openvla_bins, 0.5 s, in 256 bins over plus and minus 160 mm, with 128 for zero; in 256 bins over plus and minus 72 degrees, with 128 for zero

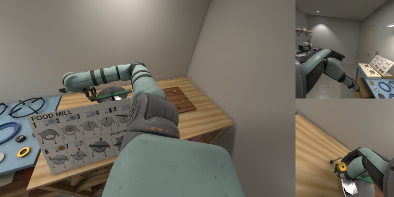R -344 -11 656, -4 73 69, 1 -69 73, 24, tips 13 19 104, 18 56 106, 4 56 106. L -420 200 -173, -62 -2 78, 77 -17 61, 81, tips 13 10 103, 18 -89 104, 3 -89 105. Base. Head -80 43. Camera 625, 3 -72 -69

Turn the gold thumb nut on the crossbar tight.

128 129 127 132 54 58 105 128 126 128 128 133 128 128 133 127 129 128 128 128 128 128 255 128 128 128 128 128 128 128 128 128 128 128 128 128 128
